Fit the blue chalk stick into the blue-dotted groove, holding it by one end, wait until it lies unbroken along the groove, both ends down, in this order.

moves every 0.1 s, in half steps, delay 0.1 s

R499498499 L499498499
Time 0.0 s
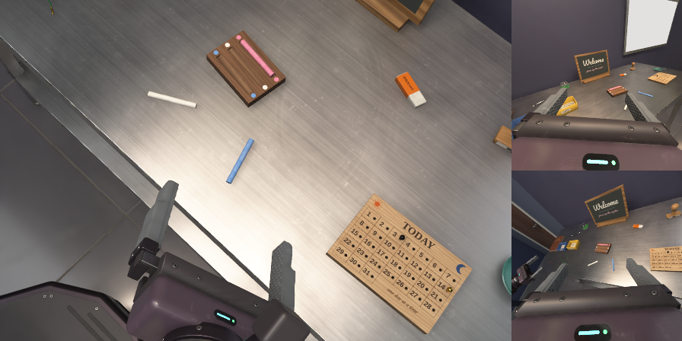C571 R501623278512550585584541464110e501628157 L422650368596513527524517405110e325681295

R501506499e504512510
R500516506499502499500e519532532
R499520510497502497500e526542545 L499500499
R497522511499500496500e519542546
R497540520496500493500e521558562
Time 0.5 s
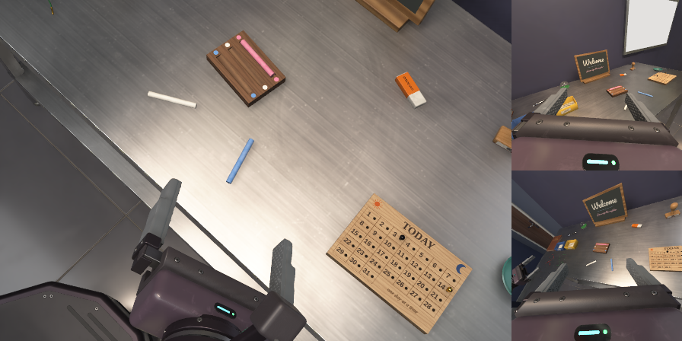C571 R501627280514551585584539463110e505636166 L422650368596513527524517405110e325681295

R496562530491500492485e518554562
R496578541490500490500e507512521
R498586542490502487484e504478490
R499588538490504487500e507496510
R501586540491504489485
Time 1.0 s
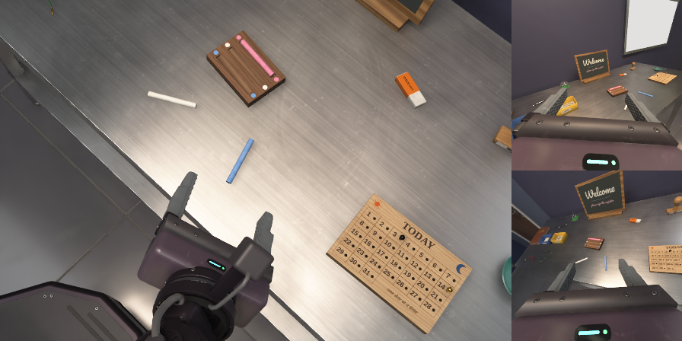C571 R501648291520557579587526459080e508641174 L421650368596513527524517405110e325681295

R502586544491502489500
R502588544491502489485
R499588541491502489500
R499588541490502487484
R501588542490504487500
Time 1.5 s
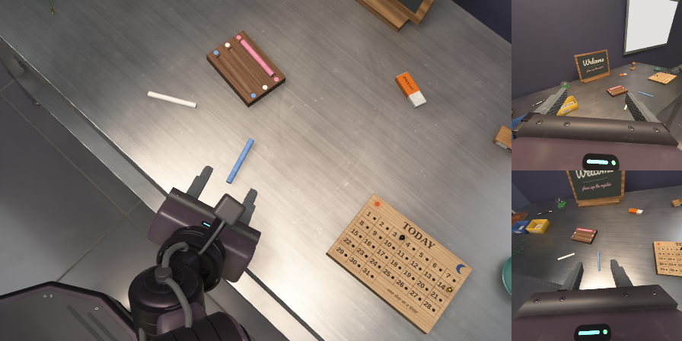C571 R502670302527561574589514456044e507653183 L422650368596513527524517405110e325681295

R501588542491504489500
R502578535493502490500
R503564528494502492500
R502546521496502493500
R502530513497502494500
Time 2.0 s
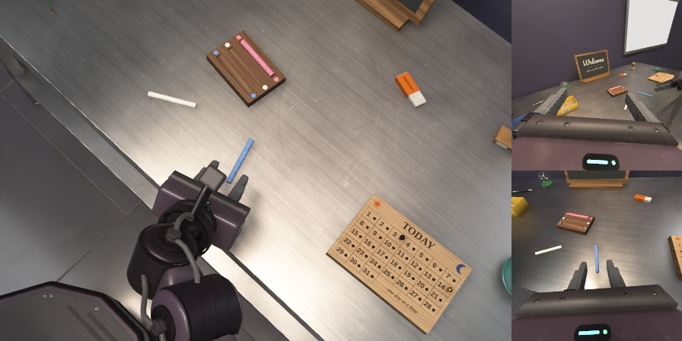C571 R502692313534564568589502454036e502663190 L422650368596513527524517405110e324681295

R503514506
R503504500
hold
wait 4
R499496499
hold
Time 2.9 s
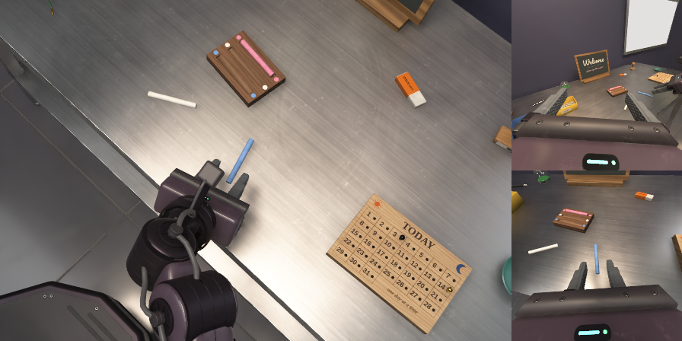C571 R502695314536564568588500453036e502664191 L422650368596513527524517405110e324681295

hold
R500498497
hold
R500502500
R504510507
R509518514
R507526513
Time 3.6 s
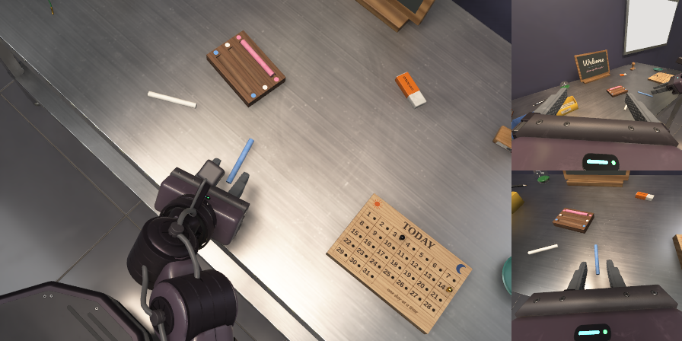C571 R502695315536564568588500453036e502664192 L421650368596513527524517405110e325681295

R504530507500498500486
R500526500
R500516497
R500508497
R499504499
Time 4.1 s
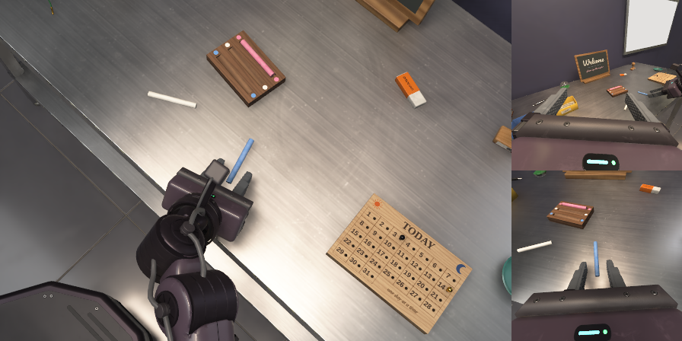C571 R504703317535565568589500454026e502664192 L421650368596513527524517405110e324681295

R499502499
hold
hold
R500498497500500500485
hold
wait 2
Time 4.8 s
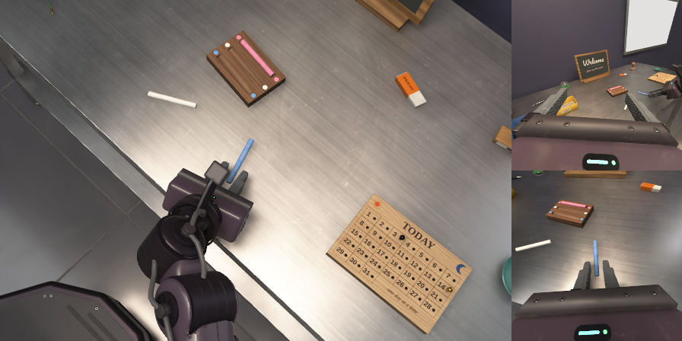C571 R504703317535565568589500454022e502664192 L422650368596513527524517405110e324681295

hold
hold
R499496499
R500484500
R500470503500498500500
R500460508500492500500
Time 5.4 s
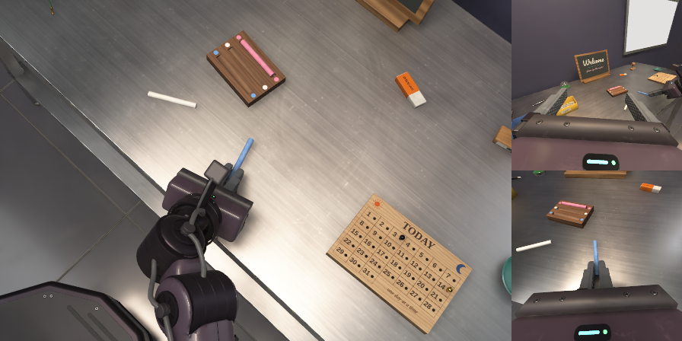C571 R504702317535565568589500454008e502664192 L422650368596513527524517405110e324681295

R502456516500484500500
R503468517500482500500
R503484514500486500500
R500494506500492500500
hold
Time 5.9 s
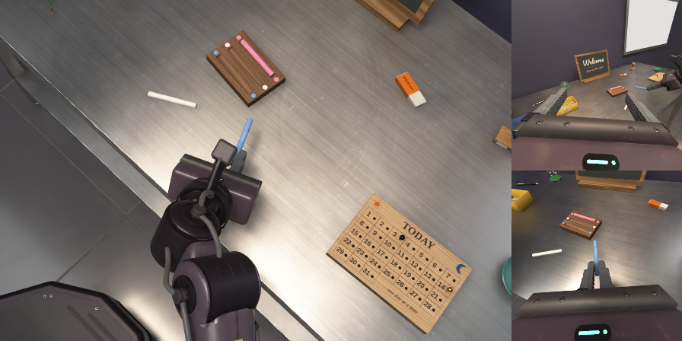C571 R504693321527565571594500465008e504663196 L422650368596513527524517405110e324681295

hold
R500496506500492500500
R502494516500484500500
R506492525500476500500
R505492530499470501500e506496528
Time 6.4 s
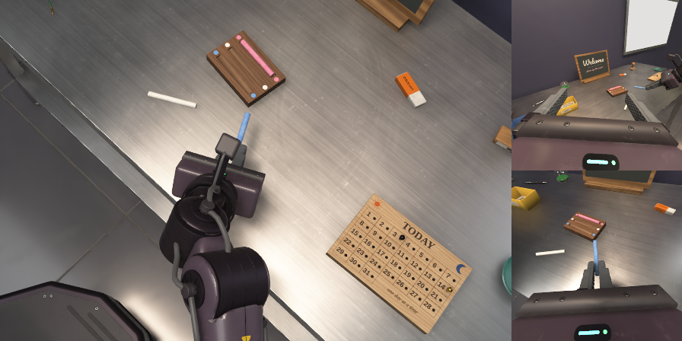C571 R504693323522565573596500472008e505663197 L421650368596513527524517405110e324681295

R505490532499466501500
R505494535499466499500
R506494537499466499500
R505496535500464500500
R506498534500464500500
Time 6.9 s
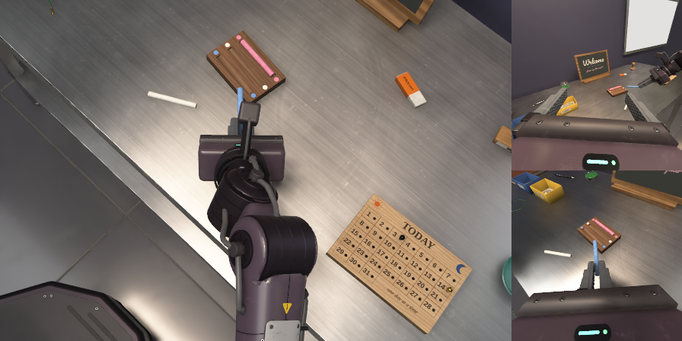C571 R506691333499566575600499502008e507660207 L422650368596513527524517405110e324681295

R506500534499464501500
R506502534499464501500
R503504534499466499500
R505506535499466499500
R505506532500466500500
